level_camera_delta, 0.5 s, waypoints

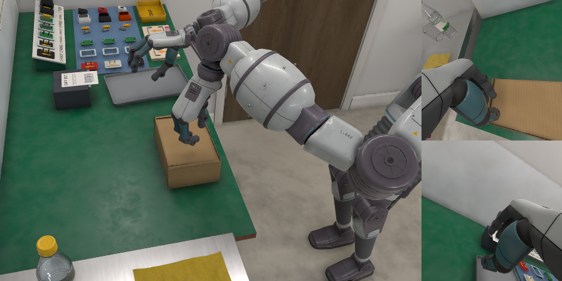R -156 790 1169, -50 84 -19, -83 -53 -15, 51, tips 21 22 153, 30 93 155, 6 94 155. L 7 763 875, 19 95 24, 60 -31 74, 22, tips 22 -36 153, 30 -79 155, 6 -79 154. Base. Camera 1731, 4 68 74, 100 -6 0

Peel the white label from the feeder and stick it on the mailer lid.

R442502580503499520501t500500500m500500500 L500501500500500500501t500499500i500500500m500500500
